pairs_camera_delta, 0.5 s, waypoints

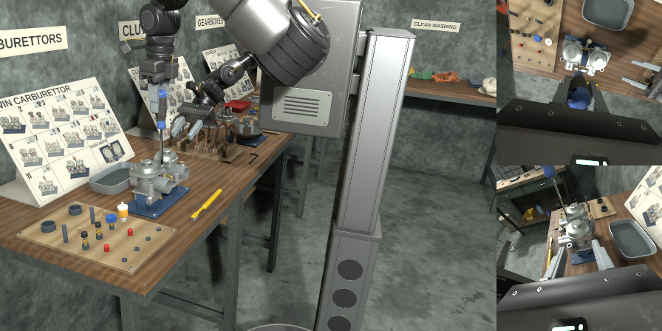R -200 -98 1251, -36 70 -61, -93 -20 32, 48. L -228 -153 1047, -10 91 41, 33 -36 87, 33. Base. Camera 1428, 6 -92 -40

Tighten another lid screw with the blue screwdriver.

R: position x=+0 y=+0 z=+0 | L: position x=+2 y=-1 z=-5 rotation rx=+3.9 ry=-56.1 rz=-24.4 grip=-33 | base forward=+0 left=+0 turn_left=+0.0
